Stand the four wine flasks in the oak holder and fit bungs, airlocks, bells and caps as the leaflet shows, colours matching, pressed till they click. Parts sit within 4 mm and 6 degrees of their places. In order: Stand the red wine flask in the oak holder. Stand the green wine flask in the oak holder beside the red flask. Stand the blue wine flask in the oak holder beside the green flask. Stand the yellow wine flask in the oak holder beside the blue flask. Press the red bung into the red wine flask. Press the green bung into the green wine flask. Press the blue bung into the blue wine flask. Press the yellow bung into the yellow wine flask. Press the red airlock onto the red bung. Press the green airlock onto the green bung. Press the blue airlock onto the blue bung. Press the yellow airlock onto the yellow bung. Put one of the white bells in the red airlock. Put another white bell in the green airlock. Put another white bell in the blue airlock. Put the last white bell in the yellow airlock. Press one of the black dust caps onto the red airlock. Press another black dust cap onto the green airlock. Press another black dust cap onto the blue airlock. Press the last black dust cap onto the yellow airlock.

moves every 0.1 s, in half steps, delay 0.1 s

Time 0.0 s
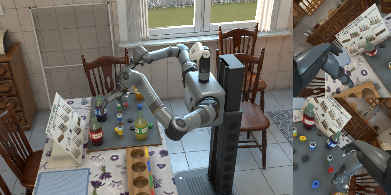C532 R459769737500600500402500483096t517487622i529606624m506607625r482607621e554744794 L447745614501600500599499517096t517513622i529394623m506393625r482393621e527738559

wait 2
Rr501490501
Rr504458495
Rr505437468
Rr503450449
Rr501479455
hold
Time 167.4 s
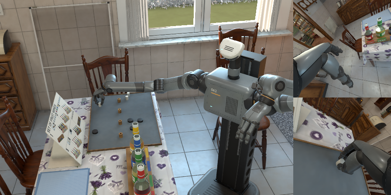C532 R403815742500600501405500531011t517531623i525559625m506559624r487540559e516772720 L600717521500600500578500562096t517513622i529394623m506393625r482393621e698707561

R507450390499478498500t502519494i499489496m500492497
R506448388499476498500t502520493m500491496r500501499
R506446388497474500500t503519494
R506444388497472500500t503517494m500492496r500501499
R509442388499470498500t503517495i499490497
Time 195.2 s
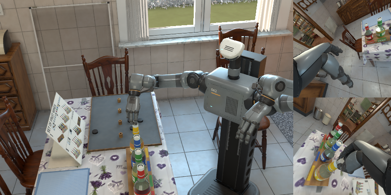C532 R476760608496600494479493402011t517531623i525560625m506558624r486543556e503757710 L600717521500600500578500562096t517513622i529394623m506393625r482393621e698706562

hold
Rt501509498i500494498m500498499
R500502500t500503500i500498500m500499500
Rt500499500i500501500m500501500
Rt500499500i500501500m500501500
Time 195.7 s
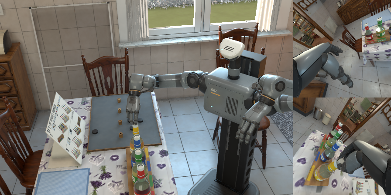C532 R476760608496600494479493402013t517530624i525561625m506559624r486543556e503758710 L600717521500600500578500562096t517513622i529394623m506393625r482393621e698706562

Rt500498500i500502500m500502500
R498496501t500498500i500502500m500503500
R496484505t500495500i501507500m500508500r500499502
R491470512t500490500i501511500m500513501r500499505
R477474532500502500500t500486500i501515500m500516501r500498506
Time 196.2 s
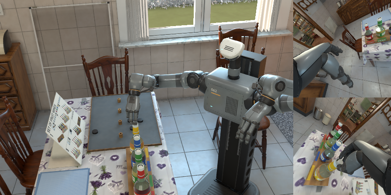C532 R475758609496600494479493402024t516526624i525567625m506565624r487542557e503756710 L600717521500600500578500562096t517513622i529394623m506393625r482393621e698706562

R463486558500504500500t500483500i502516500m500517500r500498506
R451500584502508499500t500482500i502517500m500517500r500499505
R443514603503510498500i501513500m500513500r500500504
R449534609503510498500
R461550607503510498500
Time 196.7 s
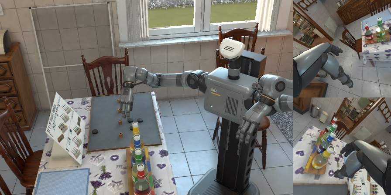C532 R464757629496600494473493404071t516503624i528591625m506590625r487540566e510762720 L600717521500600500578500562096t517513622i529394623m506393625r482393621e698706562

R476568601504512499500
R488580597504512499500
R500590590505512496500
R509596586505512496500
R515598579504510499500
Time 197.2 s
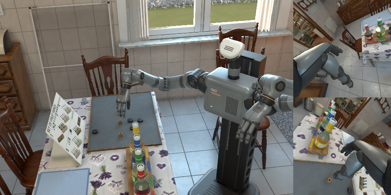C532 R460777656498600497463496407074t516501624i528592625m506592625r487540567e529776730 L600717521500600500578500562096t517513622i529394623m506393625r482393621e698706562

R517598575504510499500
R518602574503510498500
R517602570503510498500
R515600559503508498500
R510592547502506499500
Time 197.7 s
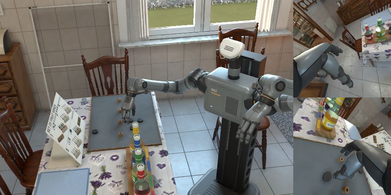C532 R464805676499600499454499411074t516501624i528592625m506592625r487540567e551785735 L600717521500600500578500562096t517513622i529394623m506393625r482393621e698706561

R506572528502504499500
R504552512
R500528503
R500510500
hold
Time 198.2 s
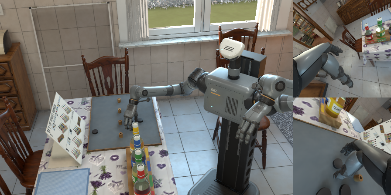C532 R465819681500600499452500412074t516501624i528592625m506592625r487540567e556787735 L600717521500600500578500562096t517513622i529394623m506393625r482393621e698706562

hold
hold
R500512500t500505500i500496500m500495500
R500524500t500510500i499491500m500489500
R500524500t500511500i499490500m500488500
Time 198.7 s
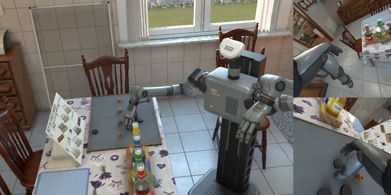C532 R465822681500600500452500412065t516506624i527588625m506586625r487540567e557788734 L600717521500600500578500562096t517513622i529394623m506393625r482393621e698706562

R500518500t500510500i499490500m500488500
R502510499t500510500i499490500m500488500
R502506499t500509500i499488500m500488500
R500506500t501510500i499492500m500494500
Rt501511499i499492499m500496499
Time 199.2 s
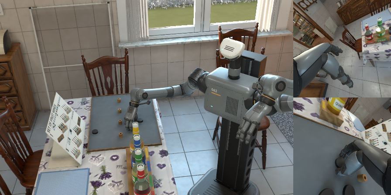C532 R465824681500600500452499412038t516517624i526574626m506569625r487540567e557788734 L601717521500600500578500562096t517513622i529394623m506393625r482393621e698706562

Rt501506499m500495499
Rt502520495i499487497m500488496r500500498
R499506498500500500500t503532491i499485496m500483494r500500497
Rt503534489i499485495r500500497
R500502497t503532490i499486496r500500497
